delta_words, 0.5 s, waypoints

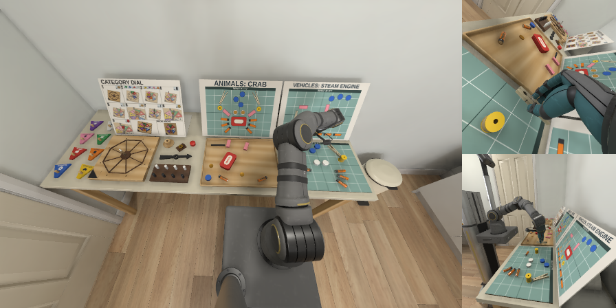R 306 624 464, -1 100 -1, -99 -1 10, 9, tips 13 28 104, 17 50 106, 3 51 105. Base. Camera 701, 0 83 56, 100 0 0

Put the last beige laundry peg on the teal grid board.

R right 60 down 35 away 25 tipaway 1 cw 24 close 9t500515495i500490496m500495498
